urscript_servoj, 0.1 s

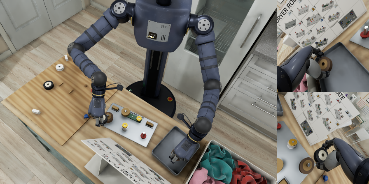R joints 53 41 -54 102 41 -76 41, 599 -180 107, 0 0 -100, 99 14 0, 49, tips 15 13 124, 24 77 125, 6 78 125, -10 43 56, -22 42 51. L joints 46 25 -24 72 46 -73 -15, 677 229 68, 0 0 -100, -87 49 0, 49, tips 14 -11 124, 24 -74 125, 6 -76 125, -10 -42 56, -22 -42 51. Torso joints 711. Base. Camera 1061 75 1075, -57 -9 -82, -23 97 5
servoj([0.9300, 0.7091, -0.9419, 1.7792, 0.7110, -1.3283, 0.7134]) # right
rq_move(125) # right
set_thumb([0.015, 0.013, 0.124]) # right
set_index([0.024, 0.077, 0.125]) # right
set_middle([0.006, 0.078, 0.125]) # right
set_ring([-0.010, 0.043, 0.056]) # right
set_little([-0.022, 0.042, 0.051]) # right
servoj([0.7989, 0.4291, -0.4273, 1.2603, 0.8032, -1.2677, -0.2655]) # left
rq_move(125) # left
set_thumb([0.014, -0.011, 0.124]) # left
set_index([0.024, -0.074, 0.125]) # left
set_middle([0.006, -0.076, 0.125]) # left
set_ring([-0.010, -0.042, 0.056]) # left
set_little([-0.022, -0.042, 0.051]) # left
set_torso([0.711])
set_base([0.000, 0.000, 0.0000])

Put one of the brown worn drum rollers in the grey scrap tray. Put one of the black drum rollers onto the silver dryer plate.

servoj([0.9562, 0.5781, -0.9764, 1.7456, 0.6486, -1.3851, 0.7698]) # right
rq_move(164) # right
set_thumb([0.016, 0.031, 0.122]) # right
set_index([0.023, 0.067, 0.124]) # right
set_middle([0.006, 0.069, 0.122]) # right
set_little([-0.021, 0.041, 0.051]) # right
servoj([0.7951, 0.4315, -0.4237, 1.2225, 0.8098, -1.2382, -0.2985]) # left
rq_move(165) # left
set_thumb([0.015, -0.030, 0.122]) # left
set_index([0.023, -0.064, 0.123]) # left
set_middle([0.006, -0.067, 0.123]) # left
set_ring([-0.010, -0.044, 0.055]) # left
set_little([-0.021, -0.042, 0.051]) # left
